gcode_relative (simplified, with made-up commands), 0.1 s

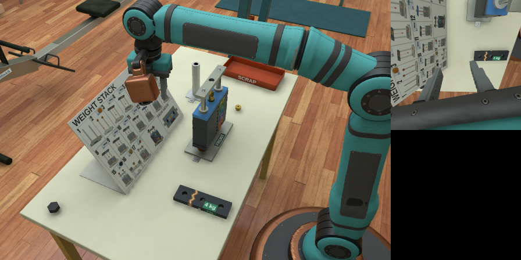R 461 488 319, -2 1 -100, -51 -86 1, 51. Base. Camera -282 629 914, 67 -24 -71, -34 -94 0

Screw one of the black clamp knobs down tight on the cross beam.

G91 G1 X-7.3 Y24.9 Z-10.5 A0.2 B0.1 C3.5 S50.8
